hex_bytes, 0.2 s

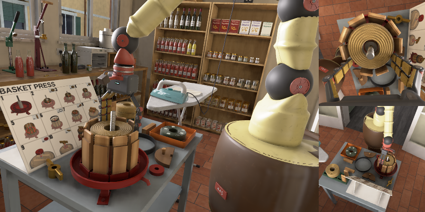R -103 281 661, 0 100 0, -85 0 52, 123. Base. Camera 460, 3 29 96, 99 -11 0

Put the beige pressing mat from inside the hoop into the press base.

7FF800897800800800237800800800
